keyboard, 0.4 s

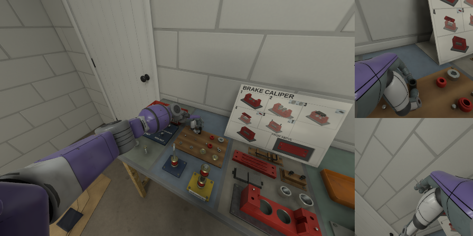R 345 55 216, -75 9 66, 63 -21 75, 96, tips 15 -12 123, 21 106 124, 4 106 125, -13 107 122. L 135 493 488, 44 84 -32, -62 2 -79, 4, tips 18 -32 106, 18 -59 108, 6 -44 67, -10 -40 60. Base. Camera 523, 0 63 78, 100 0 0

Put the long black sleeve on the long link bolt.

L> a10 r39 s9 x4 thumb 0 -2 -1 index 0 2 0 middle 0 -1 -3 ring 0 -1 -3
